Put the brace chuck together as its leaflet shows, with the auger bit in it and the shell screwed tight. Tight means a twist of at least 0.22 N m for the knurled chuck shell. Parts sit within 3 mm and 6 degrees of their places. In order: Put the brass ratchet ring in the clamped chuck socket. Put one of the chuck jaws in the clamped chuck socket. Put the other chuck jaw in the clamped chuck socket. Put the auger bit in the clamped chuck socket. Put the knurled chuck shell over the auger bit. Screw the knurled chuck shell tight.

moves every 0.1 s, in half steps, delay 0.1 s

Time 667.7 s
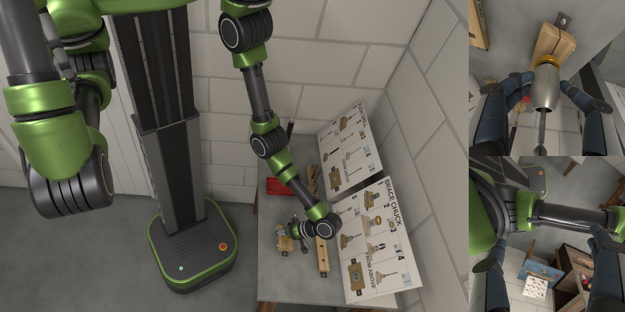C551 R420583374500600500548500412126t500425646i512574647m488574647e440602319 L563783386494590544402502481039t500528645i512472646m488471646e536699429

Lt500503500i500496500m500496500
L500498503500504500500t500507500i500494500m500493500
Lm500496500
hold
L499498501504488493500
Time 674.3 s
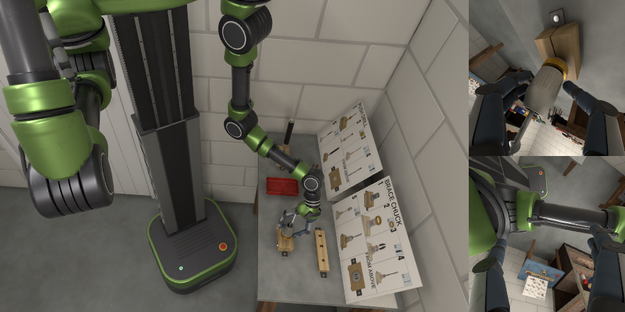C551 R420583374500600500548500412126t500425646i512574647m488574647e440602319 L565785388446578470580538454052t500535645i512467646m488465647e513709460

L494498508499418499500
L491498508499404499500
L488498508499398499500
L490498507497398500500
L491498503497398500500
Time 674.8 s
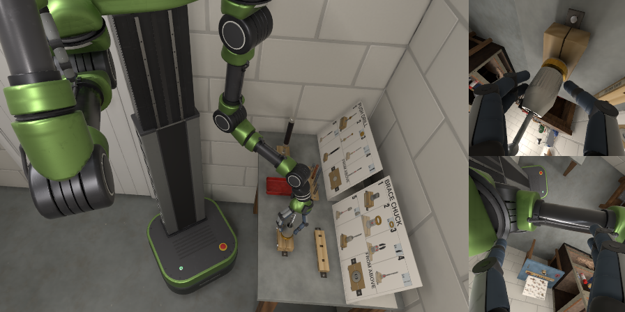C551 R420583374500600500548500412126t500425646i512574647m488574647e440602319 L564785388468579447593538501054t500536645i512466646m488465647e501708469

L493498501497398500500
L494496500499396499500
L496496501499392499500
L496496498499382499500
L494496497499370499500
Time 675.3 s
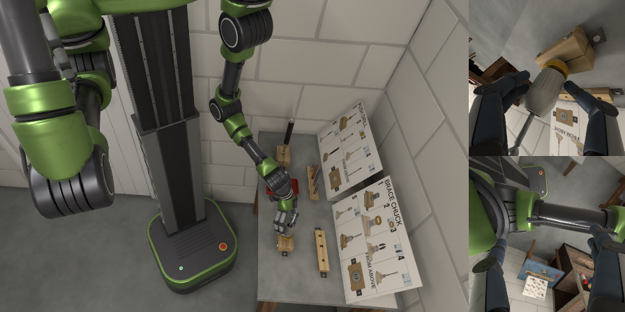C551 R420583374500600500548500412126t500425646i512574647m488574647e440602319 L563785388510579439570538561054t500536645i512466646m488465647e499706479

L492496494499360499500
L492498494500354497500
L493498493501352499500
L495498491501352501500
L498498489501354501500
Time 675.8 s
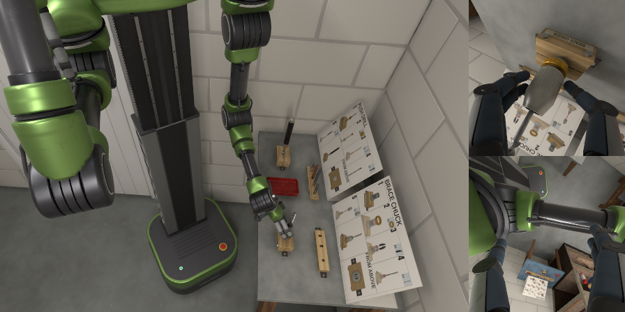C551 R420583374500600500548500412126t500425646i512574647m488574647e440602319 L563785388557577472492539592054t500536645i512466646m488465647e510709466

L499498487500354503500
L503498489500354503500
L505496490500354503500
L507496493500354503500
L509496495499354501500
